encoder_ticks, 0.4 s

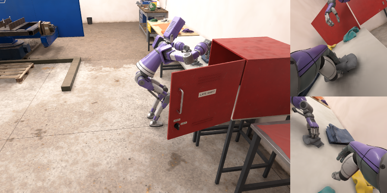R joints 146 73 -86 106 113 -69 -14, 510 -245 993, 6 7 -100, 64 76 9, 42, tips 15 18 125, 21 75 125, 4 75 126, -12 76 122. L joints 99 62 -72 118 101 -31 -29, 493 66 825, 16 -41 -90, -33 84 -44, 13, tips 16 -37 121, 21 -63 124, 4 -67 124, -13 -64 122. Torso joints 262. Base. Camera -488 -2308 1742, 13 86 -50, 99 -15 0
3707,2874,1071,3252,3329,1264,1887,42,15,18,125,21,75,125,4,75,126,-12,76,122,3175,2754,1230,3395,3201,1701,1720,13,16,-37,121,21,-63,124,4,-67,124,-13,-64,122,262,0,0,2048

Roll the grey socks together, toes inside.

3707,2874,1071,3251,3329,1264,1887,42,15,18,125,21,75,125,4,75,126,-12,75,122,3103,2758,1271,3385,3291,1755,1596,0,16,-42,120,21,-56,123,4,-62,124,-13,-59,122,262,0,0,2048
